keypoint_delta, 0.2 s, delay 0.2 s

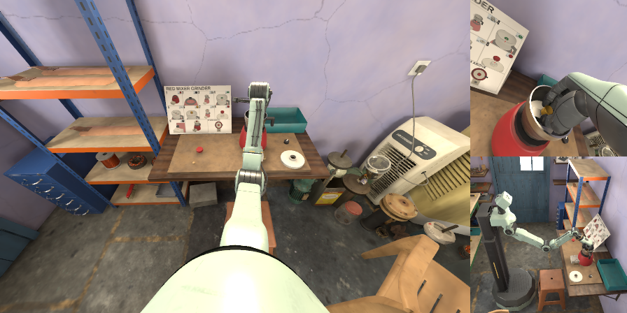R 109 465 735, 2 99 13, 27 -13 95, 17, tips 19 39 148, 31 74 150, 8 75 150, -14 49 70. Base. Head 0 46. Camera 665, 0 72 69, 100 0 0

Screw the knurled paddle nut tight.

R489499506511499511525503468t501509497i499496498m500496499r500503497 B500500500 E499500
